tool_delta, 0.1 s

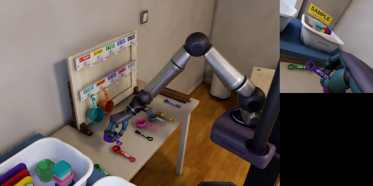R -106 779 866, -25 92 -28, -83 -36 -44, 12, tips 15 34 124, 24 61 125, 6 60 125, -10 42 56, -22 41 51. Base. Camera 904, 1 52 85, 100 -1 0

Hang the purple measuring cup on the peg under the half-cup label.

R480485481484501520488t502519493i499492497m499490496r500502499l501499500 B500500500
